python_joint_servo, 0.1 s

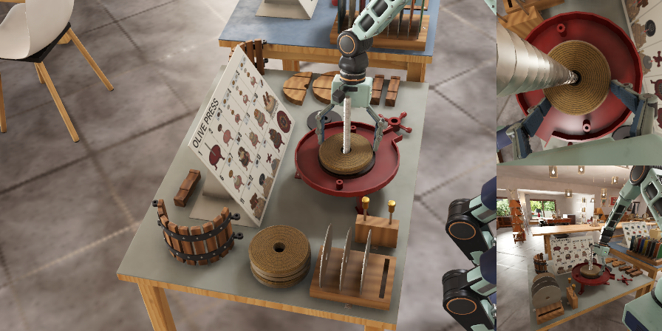R joints 11 35 4 111 23 38 -116, 484 13 103, 0 28 -96, 100 -1 0, 129. Torso joints 316. Base. Camera 307 1280 1274, 25 -68 -69, -96 -26 -9
arm.servo_j([0.197, 0.617, 0.067, 1.941, 0.400, 0.660, -2.027])
arm.gripper.move(0.129)
torso.move(0.316)
base.move(0.000, 0.000, 0.000)

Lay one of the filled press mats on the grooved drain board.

arm.gripper.move(0.138)
